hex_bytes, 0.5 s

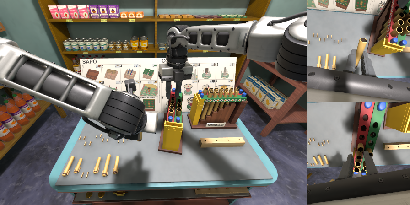R 74 305 427, -1 100 -6, 98 3 20, 26. L -43 323 285, 4 81 58, 99 4 -13, 14. Base. Head 0 39. Camera 551, 0 63 78, 100 0 0

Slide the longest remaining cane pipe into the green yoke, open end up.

4F93E46A99B13EF8A8C4385D89B7B07F48AB815E9A800800800800800
